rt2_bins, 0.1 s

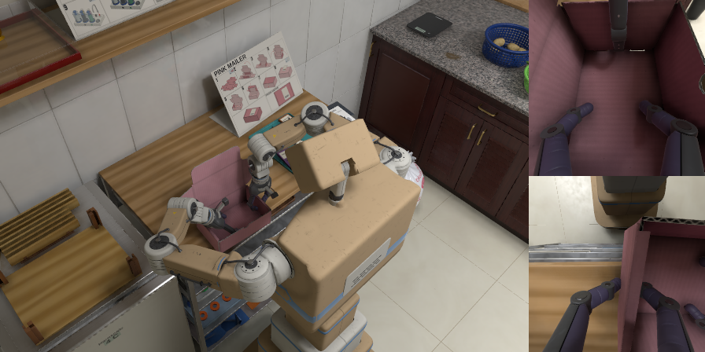R 397 -81 26, 0 0 -100, 7 100 0, 3, tips 0 1 144, 0 20 144. L 412 52 18, -3 -61 -79, -100 6 0, 67, tips 0 41 146, 0 -43 146. Base. Camera -455 704 1484, 48 -46 -75, -69 -73 0

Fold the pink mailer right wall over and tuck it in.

0 128 128 128 128 128 128 255 128 128 128 128 128 128 128 128 129 128 128 128 101 128 129 128 128 128 128 128 128 128
